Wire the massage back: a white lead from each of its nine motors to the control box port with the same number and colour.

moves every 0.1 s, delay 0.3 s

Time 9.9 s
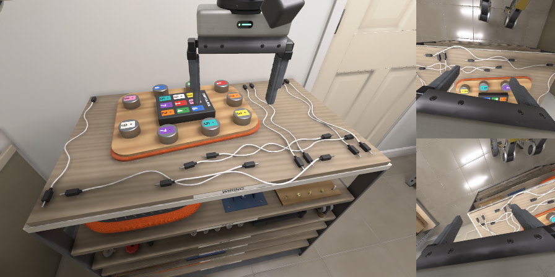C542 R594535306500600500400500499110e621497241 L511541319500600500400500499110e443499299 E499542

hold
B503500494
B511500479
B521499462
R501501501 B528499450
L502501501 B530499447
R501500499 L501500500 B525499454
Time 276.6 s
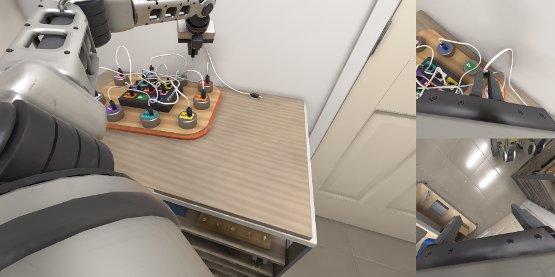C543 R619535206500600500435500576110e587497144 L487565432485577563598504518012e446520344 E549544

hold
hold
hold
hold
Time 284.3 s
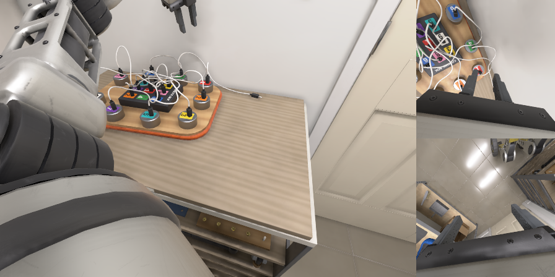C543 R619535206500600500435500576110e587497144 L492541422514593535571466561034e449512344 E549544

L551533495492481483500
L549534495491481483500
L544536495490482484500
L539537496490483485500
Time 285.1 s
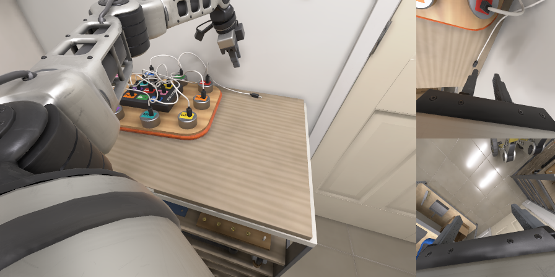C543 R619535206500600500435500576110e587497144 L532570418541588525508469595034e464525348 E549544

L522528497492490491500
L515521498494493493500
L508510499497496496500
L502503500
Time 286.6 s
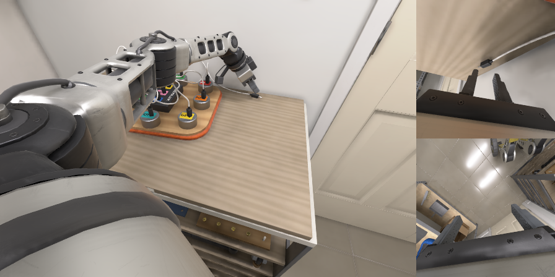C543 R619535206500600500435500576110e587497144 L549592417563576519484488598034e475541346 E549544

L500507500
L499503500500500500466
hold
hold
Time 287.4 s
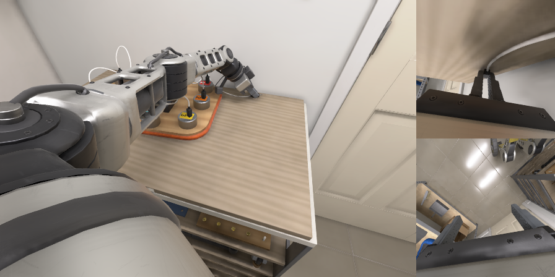C543 R619535206500600500435500576110e587497144 L550598417567572518486488598012e479545345 E549544

L497457492507504507500e470469506
L497450485512507512500
L495446481514508515500
L494444480515509516500
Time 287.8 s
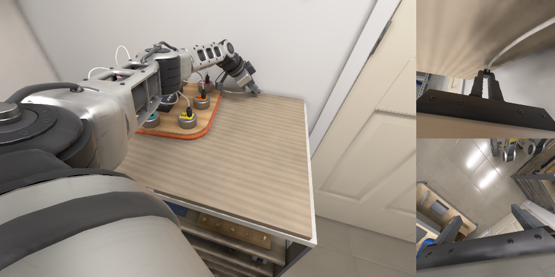C543 R619535206500600500435500576110e587497144 L550586416564574520490482598012e471537347 E549543

L490444479515510518500
L484445479515511520500e488467495
L469454481515512522500e481474494
L455465483515513522500e471483493
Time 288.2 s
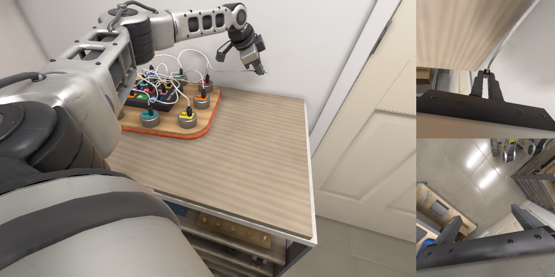C543 R619535206500600500435500576110e587496144 L547565408551581529506462592012e462521347 E549544

L445476486513512522500e465492492
L440482488511512522500e463499491
L439484489510512522500e464504490
L439485489509511522500e466507489
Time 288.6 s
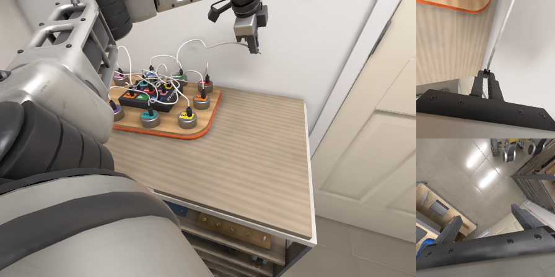C543 R619535206500600500435500576110e587497144 L528546400529585544539448576012e450513344 E549544

L439488489509511523500
L438492491508511523500
L440501496507511523500
L443510500506510523500
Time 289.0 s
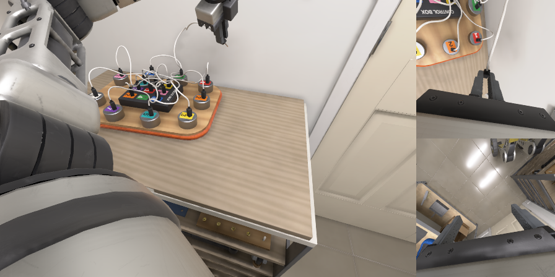C543 R619535206500600500435500576110e587497144 L505540396512584553563453561012e434517340 E549544

L446518503505509523500
L448523505504509522500
L453523506504508520500
L459521505503506518500
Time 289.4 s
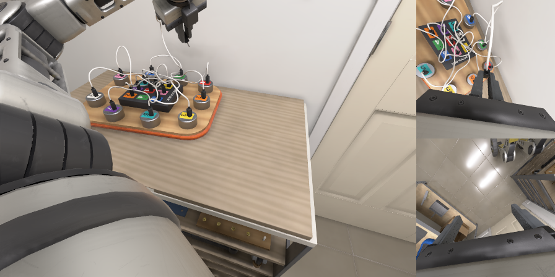C543 R619535206500600500435500576110e587497144 L480541395493578562584471545012e421527333 E549544

L470515504502504513500e487517486
L480510503501503509500
L490505502
hold
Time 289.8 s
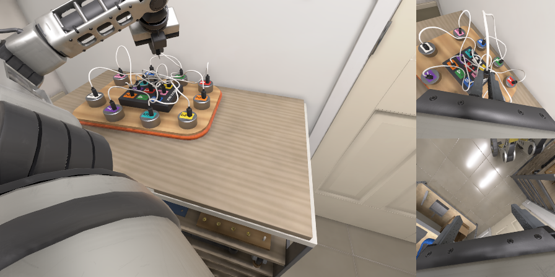C543 R619535206500600500435500576110e587497144 L461551398479571567594495535012e413537326 E549543

L500500500500500500500
hold
hold
hold
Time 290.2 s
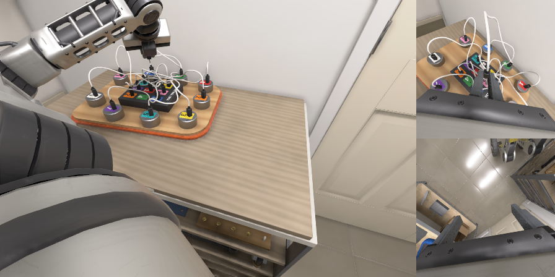C543 R619535206500600500435500576110e587496144 L457552398476569568594500533012e412538325 E549544

hold
hold
hold
L489502495501500500500
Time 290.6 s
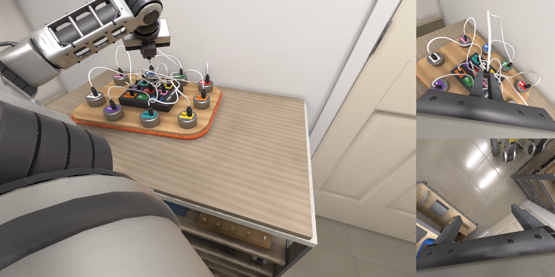C543 R619535206500600500435500576110e587496144 L457552398476569568594500533012e412538325 E549544

L477504490
L475509489501500501500
L480513491501500501500e489518480
L489519495e493514485
L496523498e495508490
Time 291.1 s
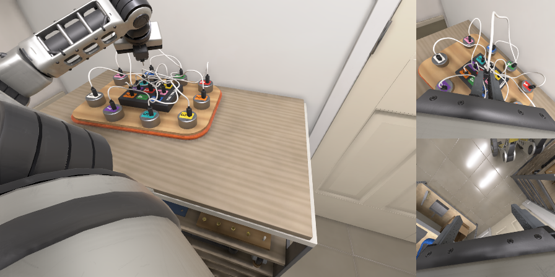C543 R619535206500600500435500576110e587496144 L450554395476568569595500533012e408543319 E549544

L499525499e496503493
L500525500e497503494
L501525500e497503494
L500525500e498503495
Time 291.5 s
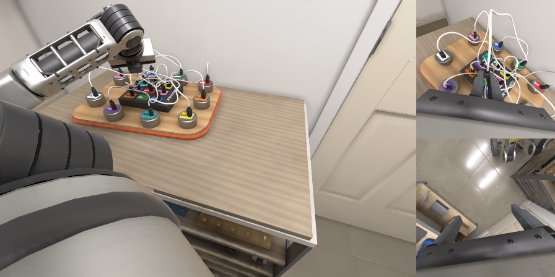C543 R619535206500600500435500576110e587497144 L446563394476567570594500533012e405547313 E549544

L500524500e499504496
L500523501e499502497
L502516503
L503509503
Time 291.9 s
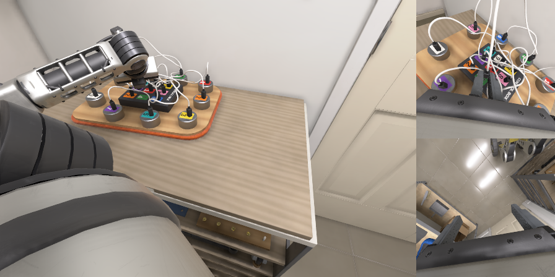C543 R619535206500600500435500576110e587497144 L446575394476567570595500533012e404549311 E549544

L502503503
L501501501
L500502500
L500504500
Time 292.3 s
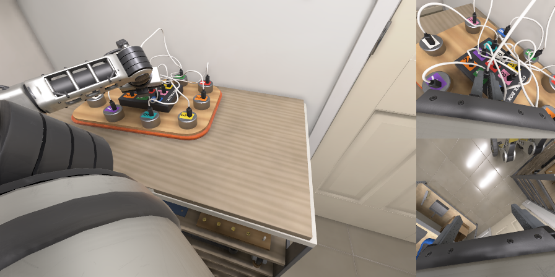C543 R619535206500600500435500576110e587497144 L447580395476567570595500533012e404548312 E549544

L500505500
L500504500
hold
hold
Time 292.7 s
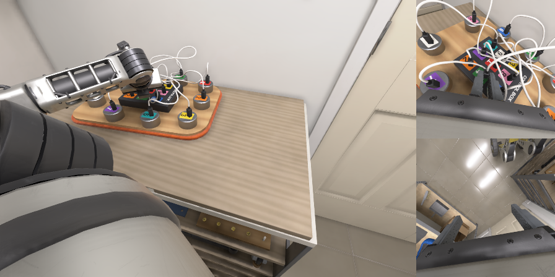C543 R619535206500600500435500576110e587497144 L447581395476568570595500533012e404548312 E549544

hold
hold
hold
L499501500
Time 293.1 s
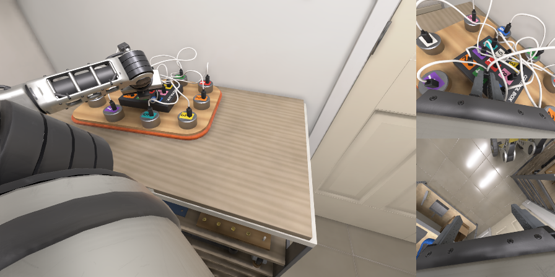C543 R619535206500600500435500576110e587497144 L447581395476567570595500532012e404548312 E549544

hold
hold
hold
L499502500
L499504501
L499505501499500500500
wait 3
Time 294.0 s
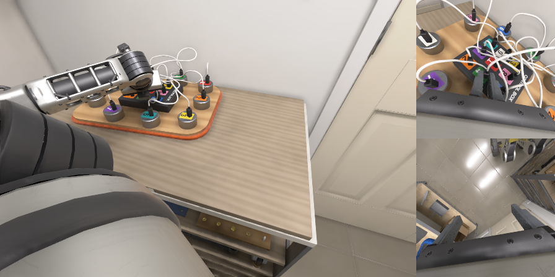C543 R619535206500600500435500576110e587497144 L447582395476567570595500532012e404548312 E549544

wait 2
L499506501499499500500
L499510501
L499512502498500500500
L498514502
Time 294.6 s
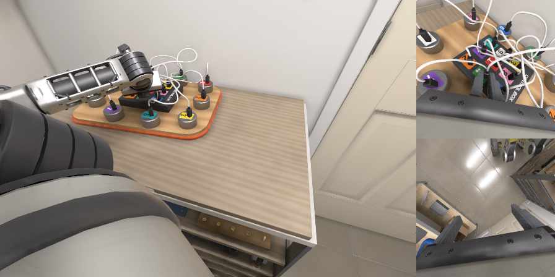C543 R619535206500600500435500576110e587497144 L447583395476568570595500532012e404548312 E549544

L498513502497500499500
L498511502
hold
L498511503
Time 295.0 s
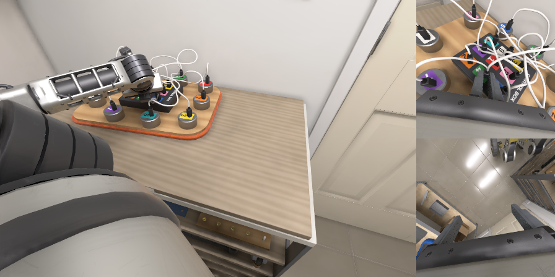C543 R619535206500600500435500576110e587497144 L447584396476568569595500533012e404547313 E549544

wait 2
L498509502499500500500e500504499
L498506501500500500500
L499503501500500500500
L499501500500500500500
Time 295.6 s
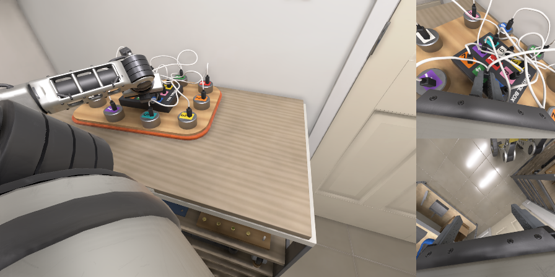C543 R619535206500600500435500576110e587497144 L447584396476568569594500533012e404547313 E549543

L499499500501500501500
hold
L499498500
hold
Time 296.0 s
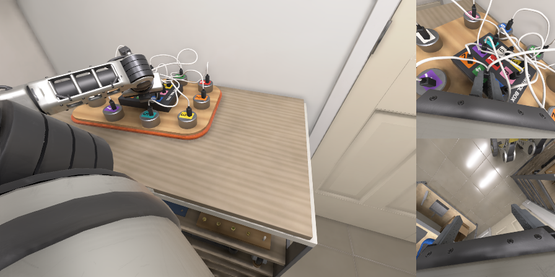C543 R619535206500600500435500576110e587496144 L447584395476568570595500533012e404548312 E549544

hold
L499498500501500500511
hold
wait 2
L502495497496500499500
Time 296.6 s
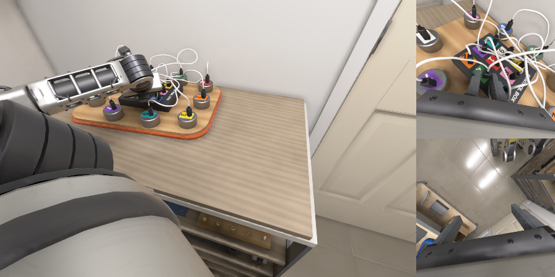C543 R619535206500600500435500576110e587496144 L447584395476567570595499533023e404548312 E549544

L504486490489500497500
L506474485485498494500e505499508
L507462483484496491500e508497513
L506451486486492488500e512491520
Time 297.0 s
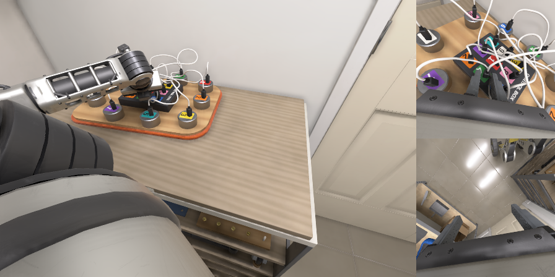C543 R619535206500600500435500576110e587496144 L448581393477573565595500533023e404547313 E549544

L504443492489487487500e514485524
L502449496493486489500
L501468497496490494500
L501482498498493497500
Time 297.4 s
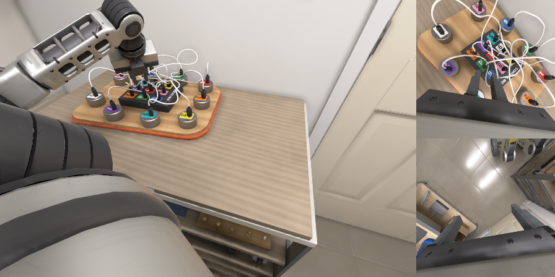C543 R619535206500600500435500576110e587497144 L450561388485587546589493544023e409544320 E549544

L501485499499494497500
L501485498499495497500
L501485498498495497500
L501486499498495497500e501486504
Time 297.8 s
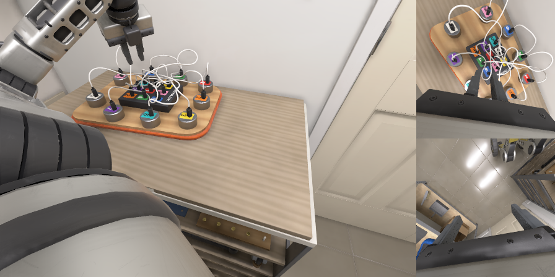C543 R619535206500600500435500576110e587497144 L450550386486590540583488555023e412539325 E549544

L501486498499495497500e499483502
Re500500500 L502487497499495497500e500484501
Re500500500 L503488495498495497500e499485500
Re500500500 L504491494498495498500e499485499
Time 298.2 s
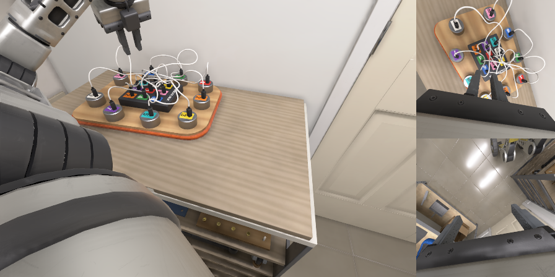C543 R619535206500600500435500576110e587497144 L451543385487592537577486562023e413534326 E549544

Re500500500 L504492493499495498500e499486498
Re500500500 L505492493499495497500e499487498
L505492493498495497500e500486497
L504492493498495498500e499486497
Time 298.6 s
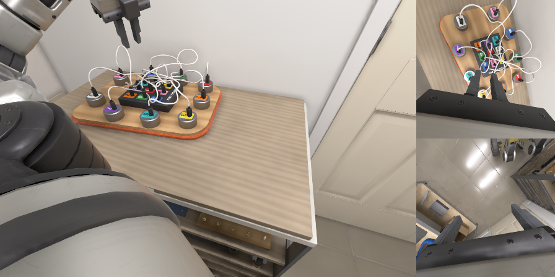C543 R619535206500600500435500576110e587497144 L452539383488593534572485568023e413527326 E549543

L504492493499495498500e500488498
L505491493499495497500e500488498
L506491491498494497500e501486498
L514490478496489495500e500480495
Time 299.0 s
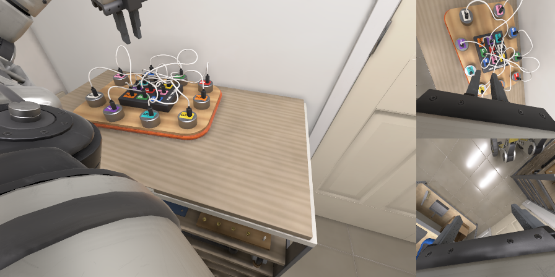C543 R619535206500600500435500576110e587497144 L454535380489594531566484573023e412522325 E549543

L523488462494483493500e500474492
L528486454493479492500e499463485
L529487453493478492516e501454478
L529487453492479493500e504449472
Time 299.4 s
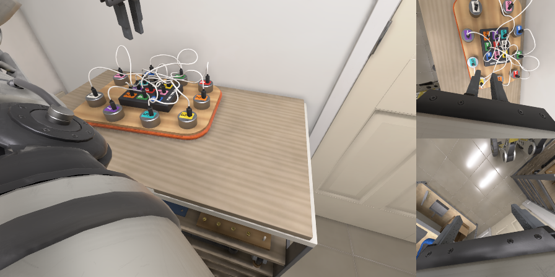C543 R619535206500600500435500576110e587497144 L460531370492597524551484584023e412513323 E549544

L529487453492479493527e508449469
L529488455492479494500e510459473
L526489458492480495511e511471481
L521491466493484496500
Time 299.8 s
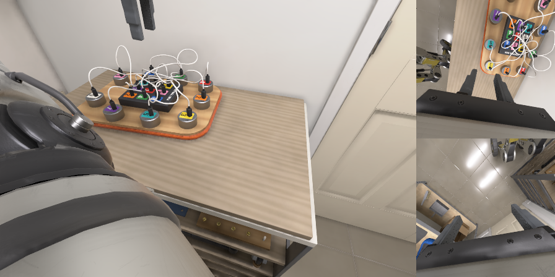C543 R619535206500600500435500576110e587497144 L473525350496599511521490597055e414492312 E549544

L515493476495488497500
L508497487497493498500
hold
hold
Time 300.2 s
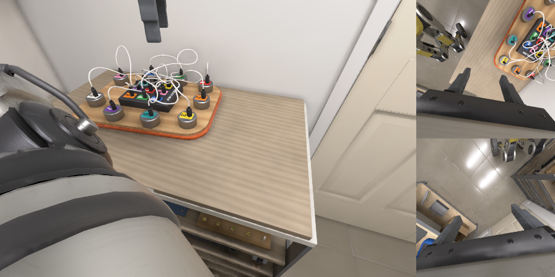C543 R619535206500600500435500576110e587497144 L482521335499600501496499600066e418482306 E549544

hold
hold
hold
hold
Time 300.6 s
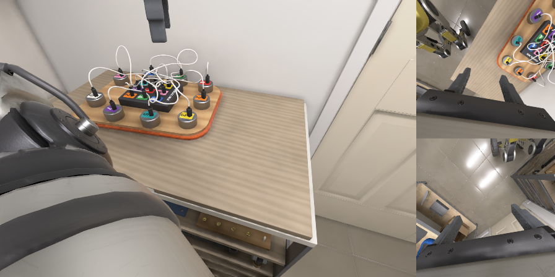C543 R619535206500600500435500576110e587497144 L483521334500600500494500600066e418482305 E549544

hold
hold
hold
hold
hold
L500500499
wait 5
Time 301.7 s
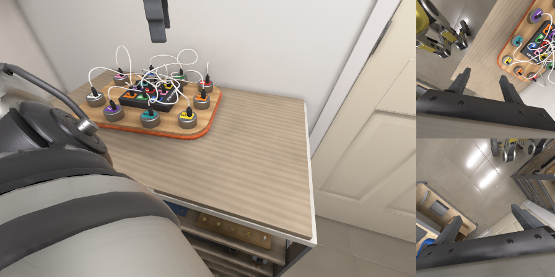C543 R619535206500600500435500576110e587497144 L483521333500600500494500600066e418482305 E549544

hold
